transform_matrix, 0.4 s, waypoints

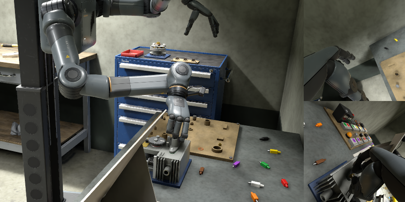R 532 -480 83, -15 -15 -98, 17 -98 12, 1, tips 16 33 107, 25 56 108, 6 44 68, -13 42 60. L 606 -12 363, 0 0 -100, -100 0 0, 96, tips 17 13 122, 29 -106 123, 6 -107 125, -18 -107 121. Base. Camera 524 -1417 522, -7 95 -32, 99 9 4
right matrix: 0.974 0.166 -0.152 0.532 0.143 -0.978 -0.150 -0.480 -0.173 0.125 -0.977 0.083; gripper: 0.001; thumb: 0.016 0.033 0.107; index: 0.025 0.056 0.108; middle: 0.006 0.044 0.068; ring: -0.013 0.042 0.060
left matrix: 0.000 -1.000 0.000 0.606 -1.000 0.000 0.001 -0.012 -0.001 0.000 -1.000 0.363; gripper: 0.096; thumb: 0.017 0.013 0.122; index: 0.029 -0.106 0.123; middle: 0.006 -0.107 0.125; ring: -0.018 -0.107 0.121
base: 0.000 0.000 0.000

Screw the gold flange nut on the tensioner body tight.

right matrix: 0.702 0.712 -0.018 0.536 0.699 -0.694 -0.172 -0.481 -0.135 0.108 -0.985 0.083; gripper: 0.004; thumb: 0.017 0.032 0.107; index: 0.025 0.059 0.108; ring: -0.013 0.042 0.061
left matrix: 0.000 -1.000 -0.001 0.606 -1.000 0.000 0.000 -0.012 0.000 0.001 -1.000 0.363
